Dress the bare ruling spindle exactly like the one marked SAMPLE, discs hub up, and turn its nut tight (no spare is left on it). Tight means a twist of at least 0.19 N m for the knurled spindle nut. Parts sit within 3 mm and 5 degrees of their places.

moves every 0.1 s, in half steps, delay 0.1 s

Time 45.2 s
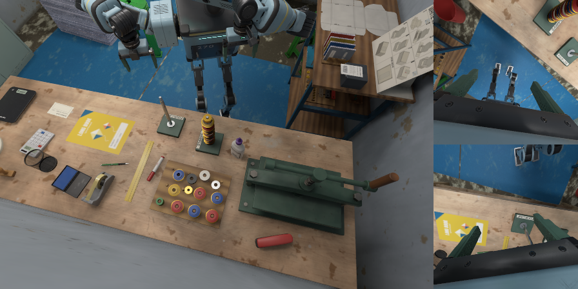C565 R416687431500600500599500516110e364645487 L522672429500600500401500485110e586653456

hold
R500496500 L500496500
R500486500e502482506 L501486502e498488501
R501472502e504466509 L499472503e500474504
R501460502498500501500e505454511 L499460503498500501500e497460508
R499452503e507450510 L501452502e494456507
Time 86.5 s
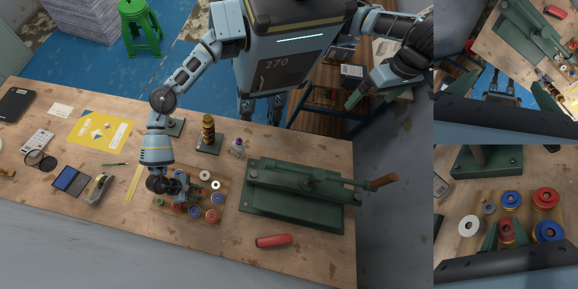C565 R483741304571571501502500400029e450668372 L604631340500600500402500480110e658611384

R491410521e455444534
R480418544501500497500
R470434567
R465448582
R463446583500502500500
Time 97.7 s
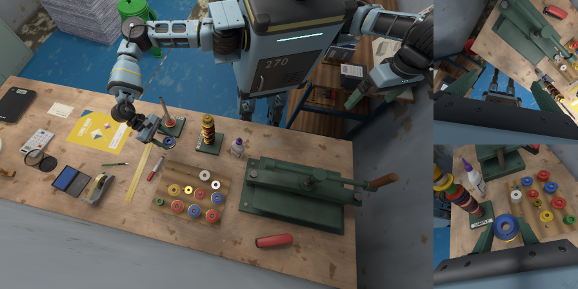C565 R451706350568571480472500404048e423647435 L604631340500600500402500480110e658611384

R485428579499472498500
R485432583499470498500
R483444590501474497500
R481458595501478497500e516496558
R478474598e520498569
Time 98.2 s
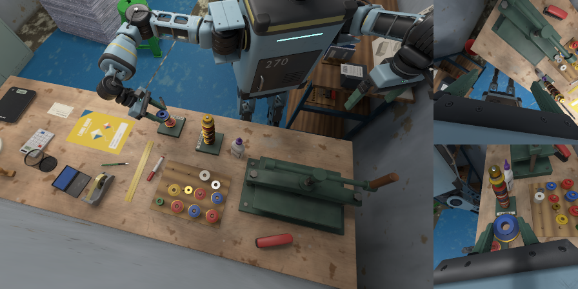C565 R446689373570571496494500400048e425643448 L604631340500600500402500480110e658611384

R479490596e525496572
R481498580e524496562
R486504559
R494502530500498500500
hold
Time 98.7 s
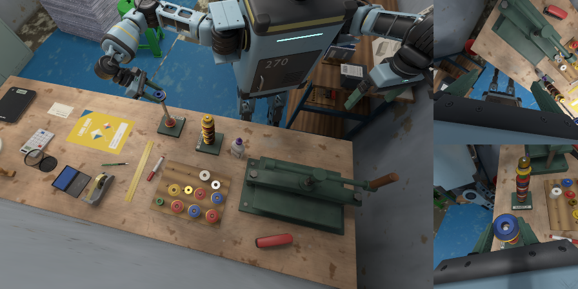C565 R441687393571571498498500400048e431643465 L604631341500600500402500480110e658611384

R500500500
hold
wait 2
R499498498
R501496497
hold
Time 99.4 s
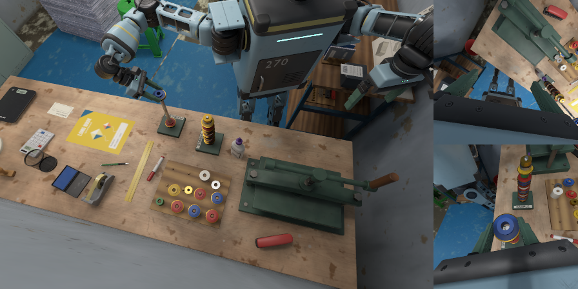C565 R441687393571571499498500400048e432643466 L604631340500600500402500480110e658611384

hold
hold
R500512500
R500524500
R500530500
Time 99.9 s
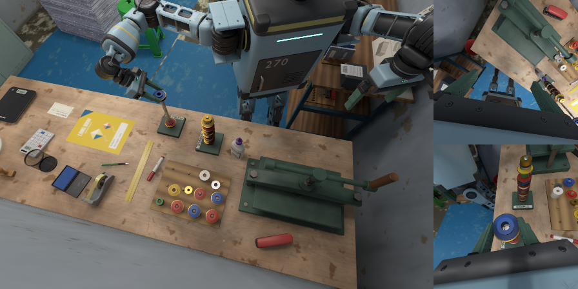C565 R441690393571571499498500400048e432643465 L604631340500600500402500480110e658611384

R500530500
R500530500
R500530500
R500530500
R500534500
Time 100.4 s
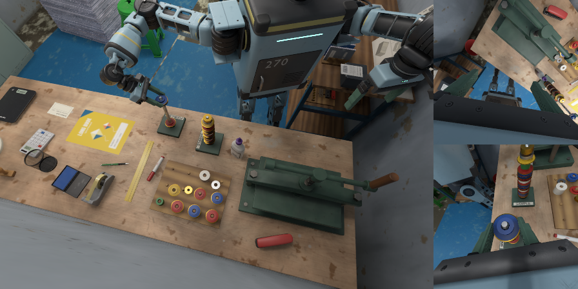C565 R441697393571571499499500400048e431644465 L604631340500600500402500480110e658611384

R502554499
R502576499e495524487
R500592500e493530481
R500602500500500500490e491530476
R500604500e489530472
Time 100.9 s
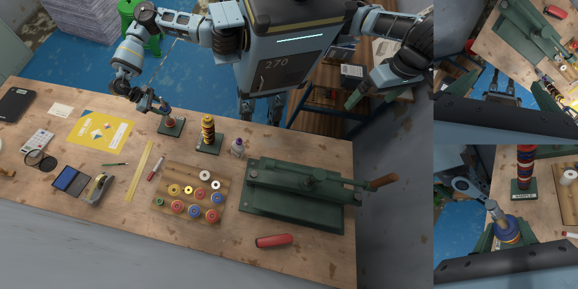C565 R441716393571570499499500400047e430649462 L604631340500600500402500480110e658611384

R500602500e490532469
R502584499e493528471
R502562499501500502515e495520476
R502532499
hold
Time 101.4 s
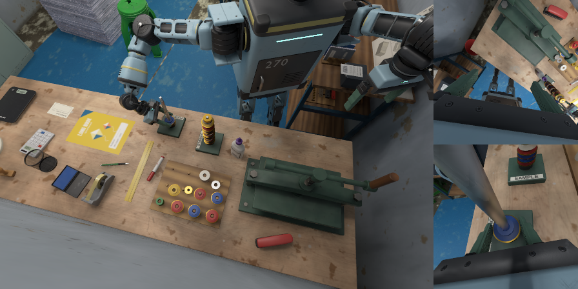C565 R441738393571570499499500400061e428657454 L603631340500600500402500480110e658611384

hold
R498500501
hold
hold
hold
hold
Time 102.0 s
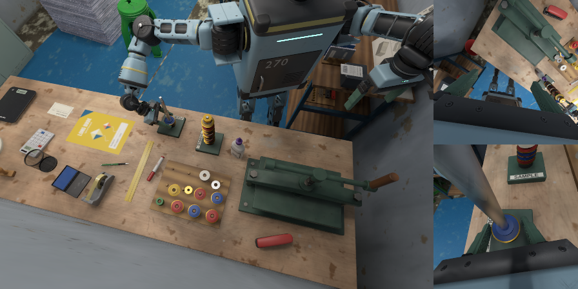C565 R441738393571571499499500400062e428657454 L604631340500600500402500480110e658611384

hold
R501500502
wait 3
R487484501
R474468499500500500479
R455470489
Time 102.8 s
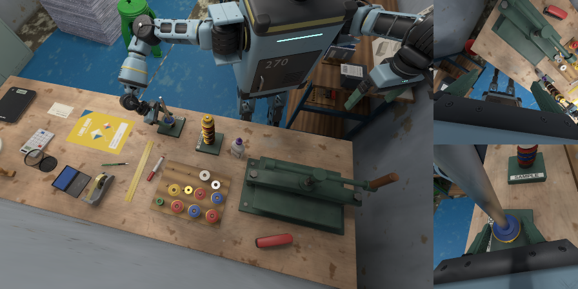C565 R440737393571571499499500400062e428657454 L604631340500600500402500480110e658611384

R449482472
R470492439
R502500409e486510424
R526504396e487510417
R538506398500498500500
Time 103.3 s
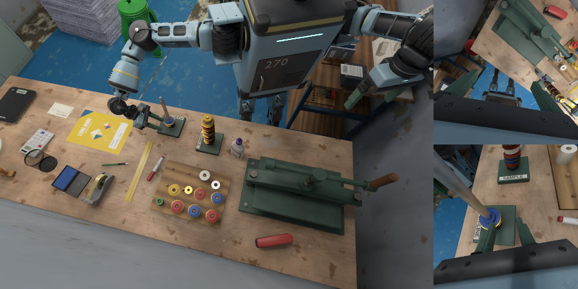C565 R433733381571570499499500400041e425656442 L603631340500600500402500480110e658611384

R548504400e495480408
R552506407e501468401
R559504407e505472406
R563506407498500501500e511484410
R563504407
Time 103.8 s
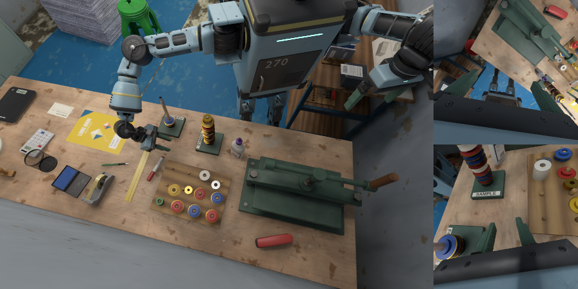C565 R446734355571570501500501400041e424652417 L604631340500600500402500480110e658611384

R563506412500498500500
R562504410
R564506409
R564506409
R562506410
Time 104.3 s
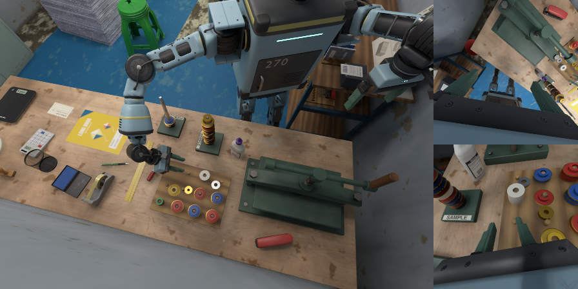C565 R463736331571570501501500400041e432652393 L604631340500600500402500480110e658611384

R564504409498500501500
R561504413
R551504427
R538504447500500500500
R519502471
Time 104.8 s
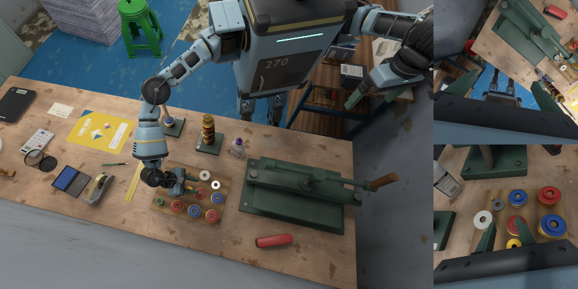C565 R480737308571570501502500400041e446657373 L604631340500600500402500480110e658611384

hold
hold
hold
hold
hold
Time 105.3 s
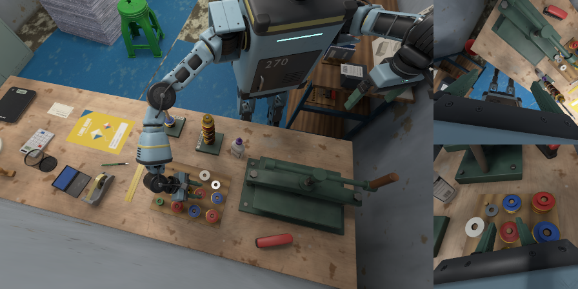C565 R482737304571570501502500400041e449659370 L604631340500600500402500480110e658611384

R500502500
R500504500
hold
hold
hold
R499518498
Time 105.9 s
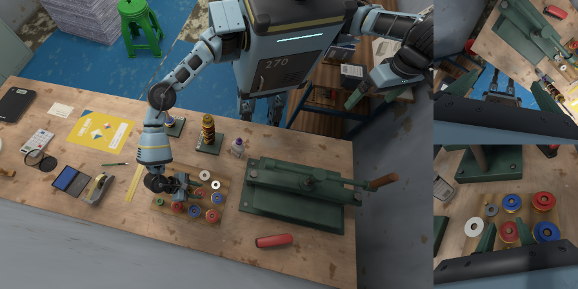C565 R482738304571570501502500400041e450659370 L604631340500600500402500480110e658611384

R499536498
R502544499
R502538499499498503500
R502522499
R502506499500500500500
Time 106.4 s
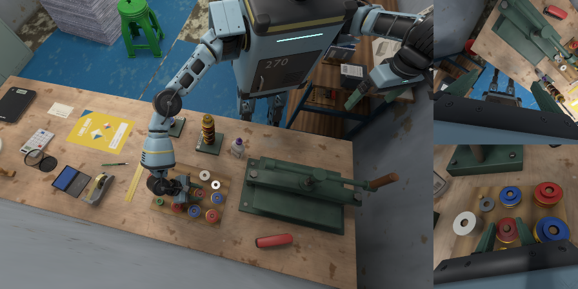C565 R483747304570571502503500400041e454665367 L604631340500600500402500480110e658611384

hold
R498502501500500500480
hold
R500500500
hold
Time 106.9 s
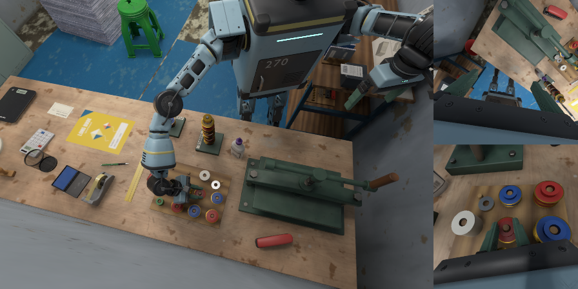C565 R482747304571571502502500400029e454666367 L604631340500600500402500480110e658611384

R500496500
R500474500500500500491
R500448500
R497420503
R494404513
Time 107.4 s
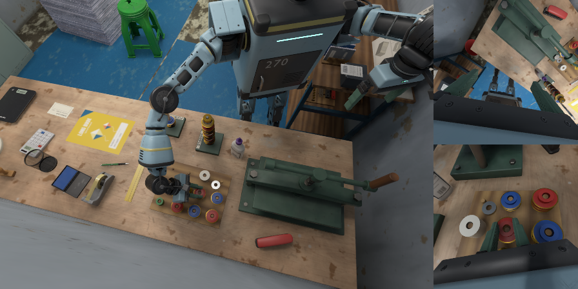C565 R482739304570571501502500400029e451662369 L604631340500600500402500480110e658611384

R485410538
R475428563501502497500
R465442577501502497500
R461446583
R462446585
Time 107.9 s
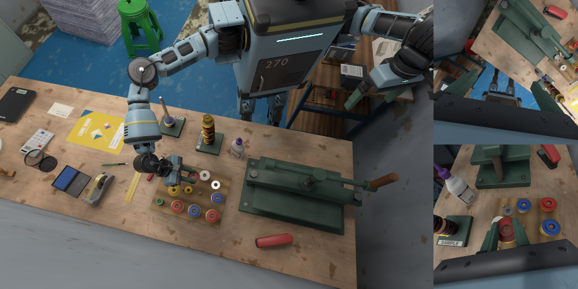C565 R476719318571571500501499400029e435649386 L604631340500600500402500480110e658611384

R462448585502500499500
R462448585
R462448585e475522604 Le500500500
R462446585
R462448585501500497500
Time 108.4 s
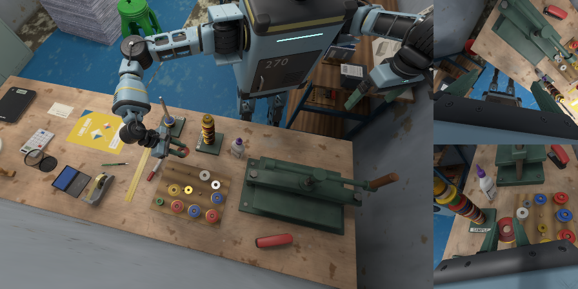C565 R466704340570571500500499400029e425650414 L604631340500600500402500480110e658611384

R460448586502502499500
R460448586
R461450588
R459454589e512520577
R458462591e516520575
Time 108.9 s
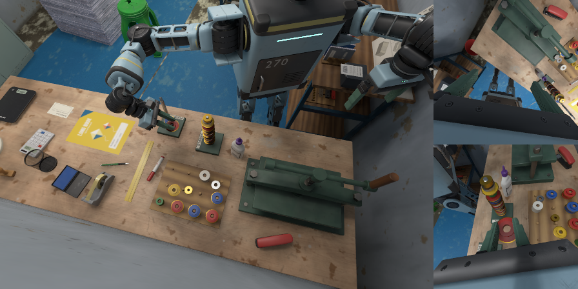C565 R455690363570571499499500400029e424656439 L604631340500600500402500480110e658611384

R457472594501500497500e519504576
R455484596e519470583
R457496596500500500500e522446579
R464500578e520446563
R475502557e516460541
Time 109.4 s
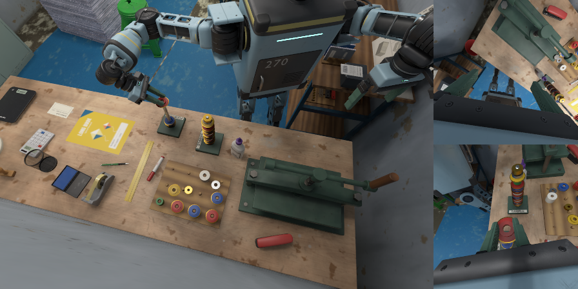C565 R444686388571571498498499400029e430653461 L604631341500600500402500480110e658611384

R485500529e507478519
hold
hold
hold
R500500500
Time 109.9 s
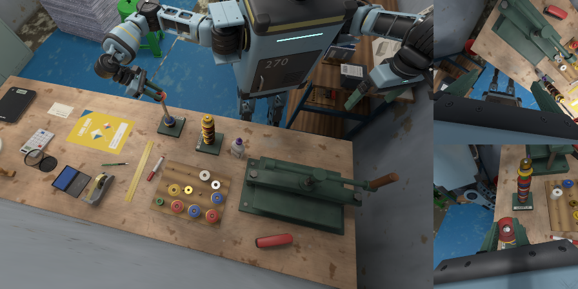C565 R441686393571571499498500400029e432648466 L604631340500600500402500480110e658611384

hold
R500498500
R499496498
hold
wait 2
R500514500
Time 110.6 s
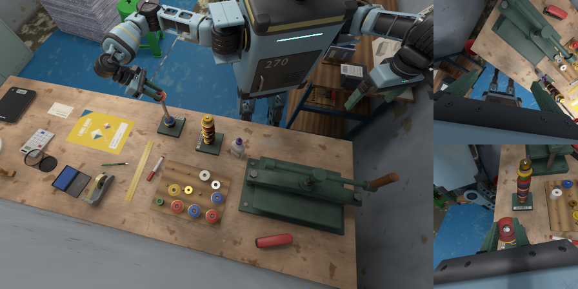C565 R441686393571571499498500400029e432648466 L604631340500600500402500480110e658611384

R500526500
R500530500
R500530500
R500530500501500502500
R500532500
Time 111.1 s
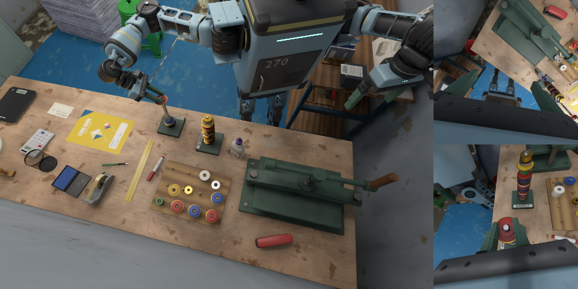C565 R441692393571570499498500400029e432649466 L604631340500600500402500480110e658611384

R502546499
R500564500
R500586500e498526490
R500600500e496532484
R499604498e495530481
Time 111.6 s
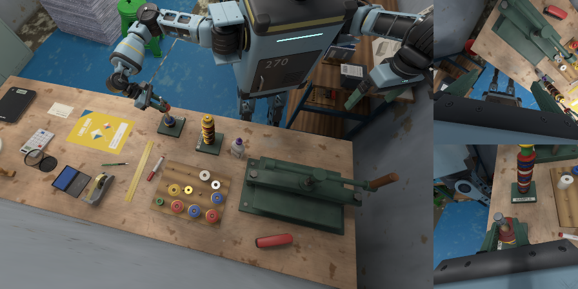C565 R441713393571570499499500400029e431654463 L604631340500600500402500480110e658611384

R499600498e493528477
R500584500
R502562499501500502515
R502534499501500502514
hold
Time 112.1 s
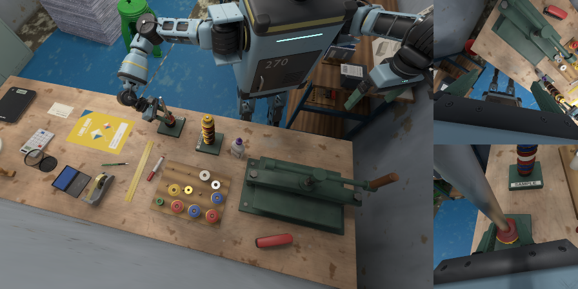C565 R442732393571571499499500400044e430659459 L604631340500600500402500480110e658611384

hold
hold
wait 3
R498500501
hold
hold
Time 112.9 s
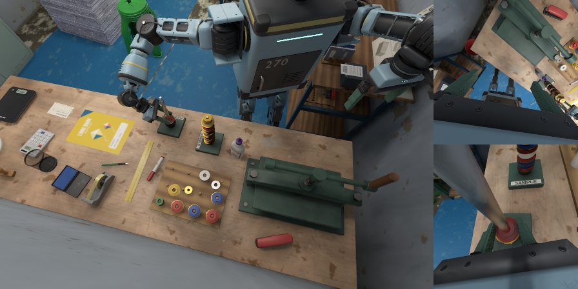C565 R441732393570571499499500400043e430660458 L604631340500600500402500480110e658611384

hold
R490482502
R475468501499500498515
R458470490
R451482474
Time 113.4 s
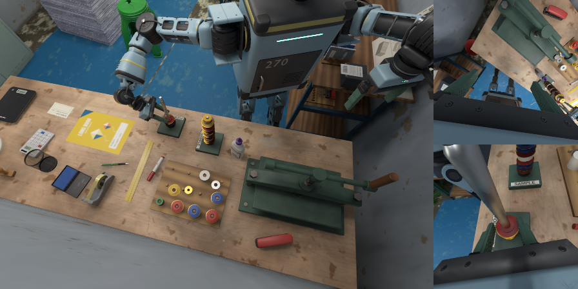C565 R438728393571571499498500400053e430658459 L604631340500600500402500480110e658611384

R476494443e484506446
R510500415500498500500e483508434
R538504404e485506428
R556506406e489500431
R567506412e491498433
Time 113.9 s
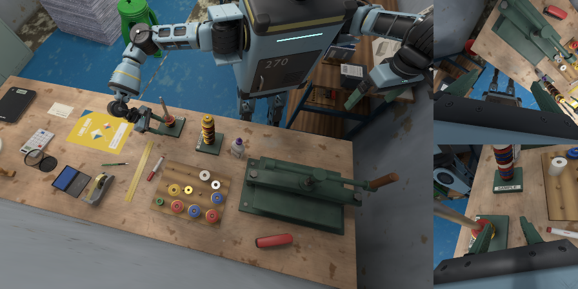C565 R438727374571570500500500400058e425659444 L604631340500600500402500480110e658611384

R570504415498498501500e493482430
R572508421e494466417
R574504420e499460413
R575506422e506470414
R578508423e509482413
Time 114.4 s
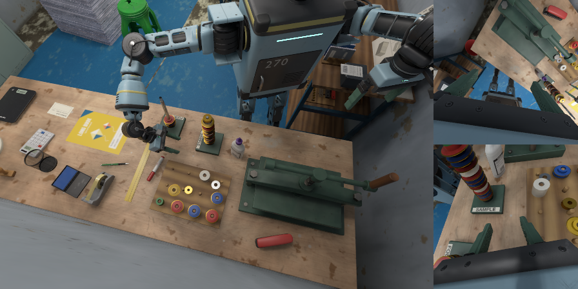C565 R458728352571571501501500400058e424653422 L604631340500600500402500480110e658611384

R578508423501498502500
R578506423
R576504419
R572506425
R562504438
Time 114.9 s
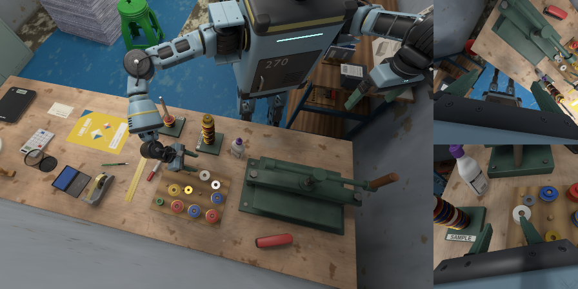C565 R479731332570571502502501400058e429650398 L604631340500600500402500480110e658611384

R544502453
R522502474
R508500493
R500500500
hold
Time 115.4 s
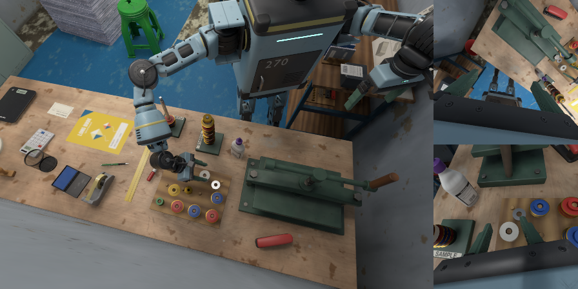C565 R487731323570571502502501400058e435651387 L604631340500600500402500480110e658611384

R500504500
R500520500
R500538500499498498500
R498546501
R498544501498500501500
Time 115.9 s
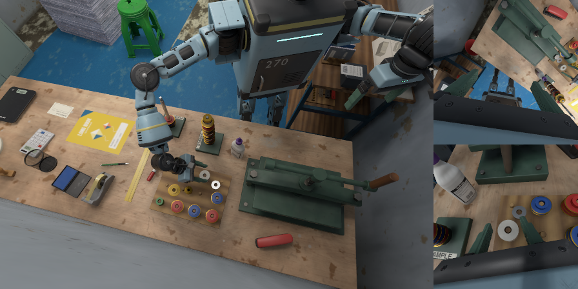C565 R487737323571570502502500400058e436652385 L604631340500600500402500480110e658611384

R500526500
R500510500
hold
R500500500500500500478
hold
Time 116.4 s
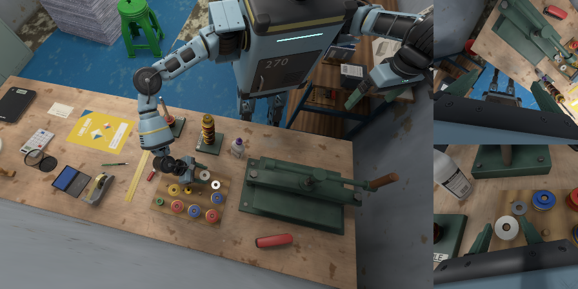C565 R487741324571571501502499400055e438655383 L604631340500600500402500480110e658611384

hold
hold
R500494500
R500472500
R499444503
R492418514502500499500
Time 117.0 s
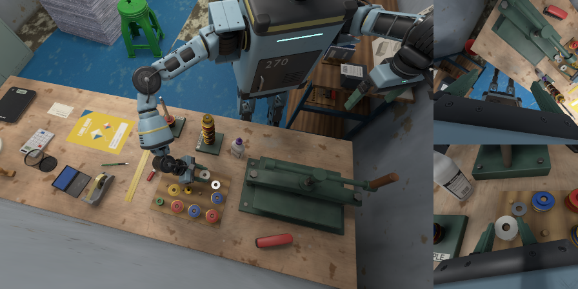C565 R487739323571571501502499400045e437654384 L604631340500600500402500480110e658611384

R485406527
R469414548
R457430568
R450438577501502497500
R449438579e473516609
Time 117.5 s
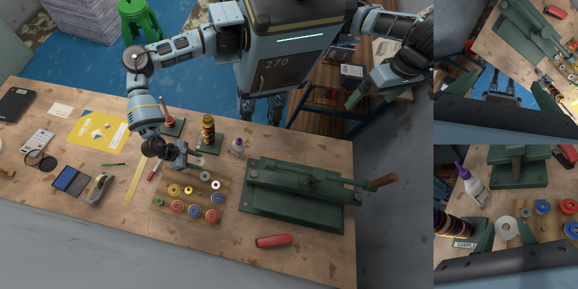C565 R481717333570571501502500400045e428649403 L604631340500600500402500480110e658611384

R449438579e483524607
R451440579500500500500
R450434577
R449442579
R448440578502500499500
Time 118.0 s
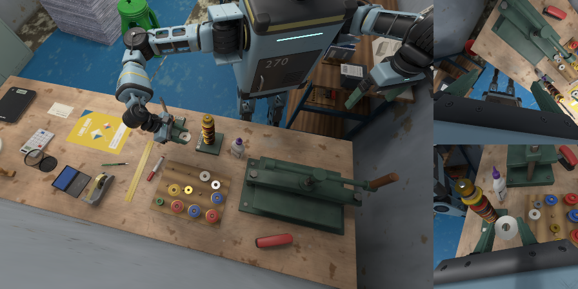C565 R467700354570571499500499400045e424654432 L604631341500600500402500480110e658611384

R447442580e512514577
R445452585501500497500e517516577
R444464590501500497500e519512572
R441480591502500499500e521492571
R440490589e520462569
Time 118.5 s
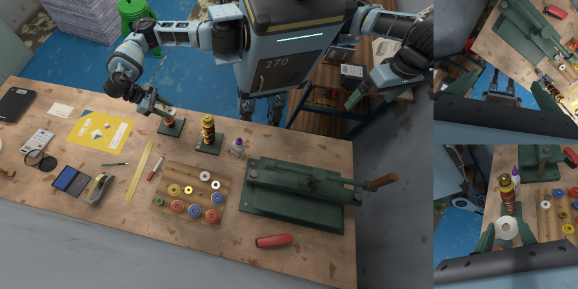C565 R452687376571571498498499400045e427658453 L604631340500600500402500480110e658611384

R449498575e518444557
R463502555e515446539
R479504529e509466518
R493500509
hold
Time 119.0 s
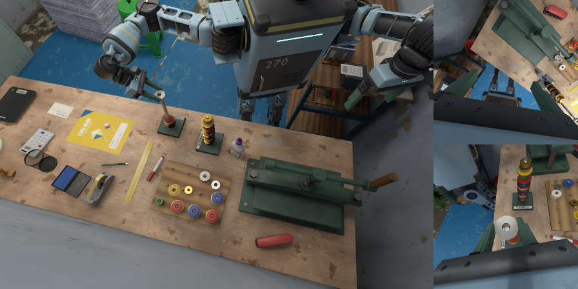C565 R441686393571570499499500400045e432647465 L604631340500600500402500480110e658611384

hold
hold
hold
R501500497
hold
hold
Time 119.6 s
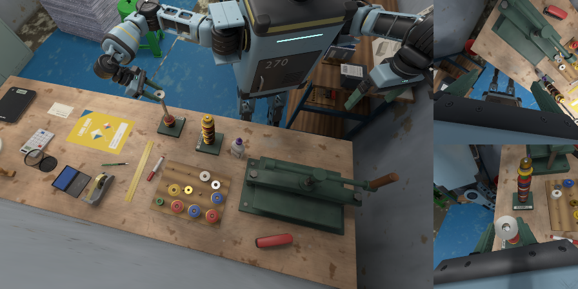C565 R441686393571570499499500400045e432647465 L604631340500600500402500480110e658611384

hold
R500512500
R500526500
R500530500
R500530500
R500528500
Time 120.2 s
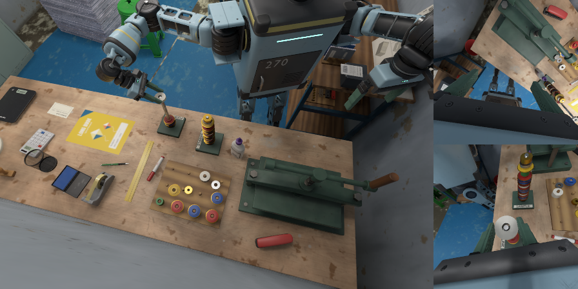C565 R441691393571570500499500400045e432648465 L604631340500600500402500480110e658611384

R500530500
R500540500
R500554500
R499576498
R499594498e496528489
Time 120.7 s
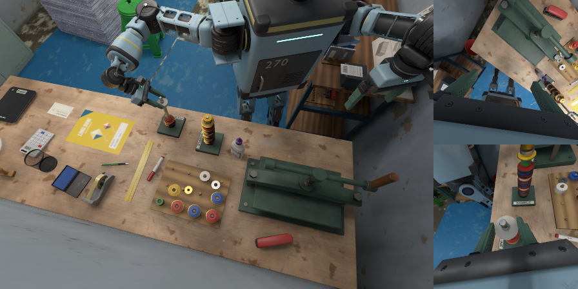C565 R441701393571570499499500400045e431650464 L604631340500600500402500480110e658611384

R499602498e494532485
R499600498e495530481
R499582498499500503500
R499558498499500503514
R499530498
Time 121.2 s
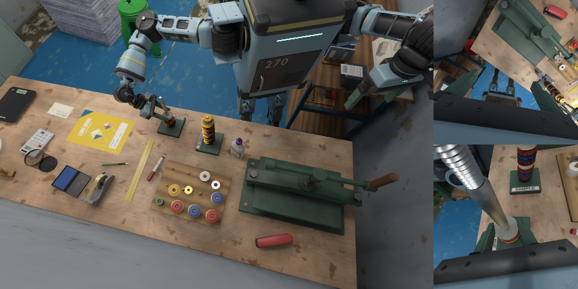C565 R441726393571570499499500400045e430657459 L604631340500600500402500480110e658611384

R500510500
hold
R501500502
hold
hold
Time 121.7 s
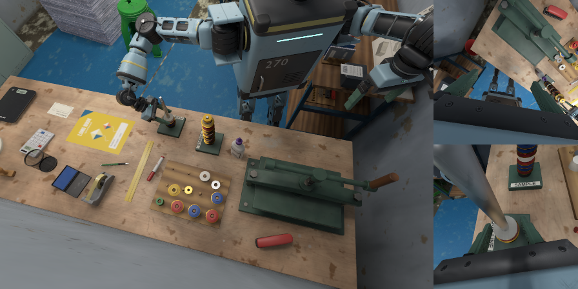C565 R441730393571571499499499400059e429658458 L604631340500600500402500480110e658611384

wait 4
R499500503
hold
R500500500
hold
R497496499
R487482501
R474470499500500500482
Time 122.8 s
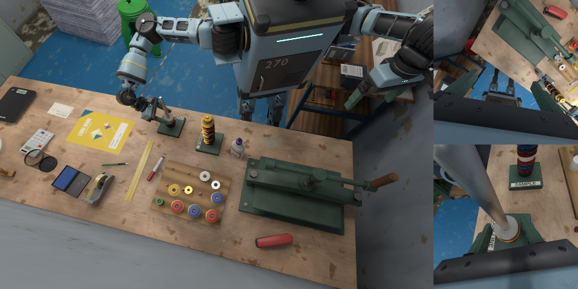C565 R441730393571571499499500400059e429658459 L604631340500600500402500480110e658611384

R459472488500502500500
R453484471500504500500
R475498439502508499500e485510450
R506506410502514499500e486516441
R525510392500516500500
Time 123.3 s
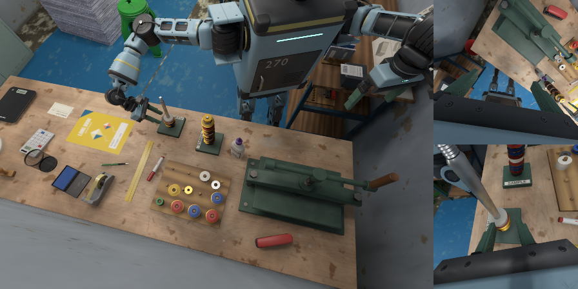C565 R432725387571571497496500400041e427657452 L604631341500600500402500480110e658611384

R529512390500516500500
R530510388498516501500
R529512390498518501500
R529512390500518500500e494480412
R528510389500516500500e502466399
